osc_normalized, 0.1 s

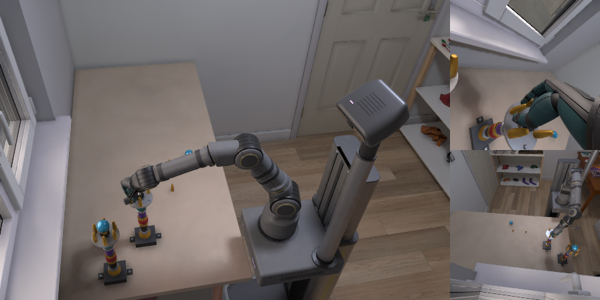R 570 -131 282, 0 -1 -100, 51 -86 1, 11, tips 13 22 105, 13 57 105, 6 36 62. Base. Camera 498 839 1453, -18 -69 -70, -98 20 5

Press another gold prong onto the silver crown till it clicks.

[-0.002, -0.006, 0.093, 0.000, 0.000, 0.000, 0.69, 0.000, 0.000, 0.000, 0.002, 0.008, 0.000, 0.000, 0.000, 0.000, 0.000, 0.000, 0.000]
